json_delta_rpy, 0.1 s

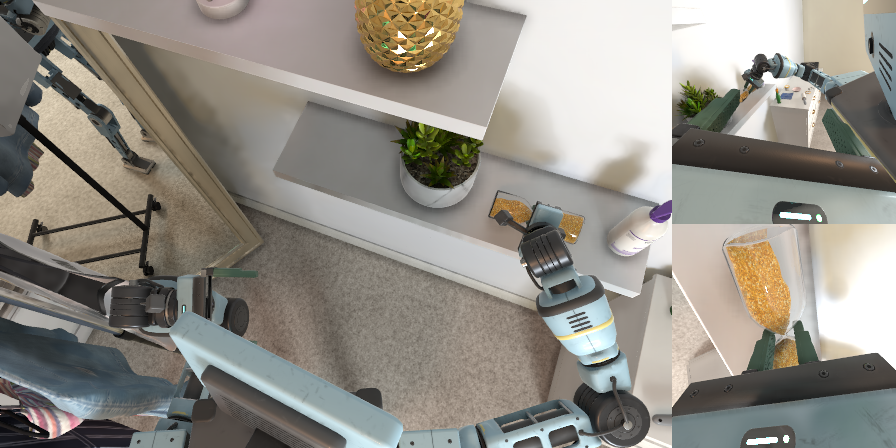R 505 -539 70, 63 -23 -74, 66 -32 67, 26. L 302 39 281, -9 -99 -7, -93 11 -35, 110. Camera 121 -186 1075, 38 8 -92, -6 -99 -11

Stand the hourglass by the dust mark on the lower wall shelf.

{"right": {"position": {"x": 5.4, "y": -13.1, "z": -6.0}, "grip": 0.19}}
